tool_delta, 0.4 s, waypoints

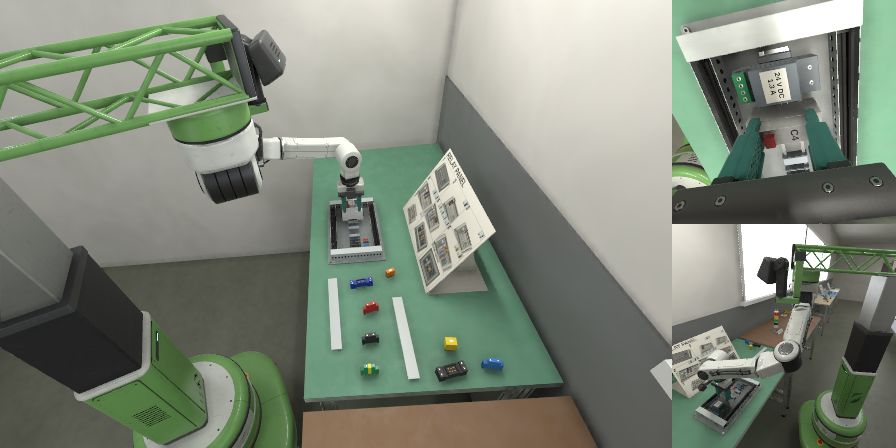R -8 801 950, 0 100 0, 100 0 2, 44. Base. Camera 877, -6 68 73, 100 9 0

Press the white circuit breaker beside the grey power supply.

R500500523500500500490 B500500500
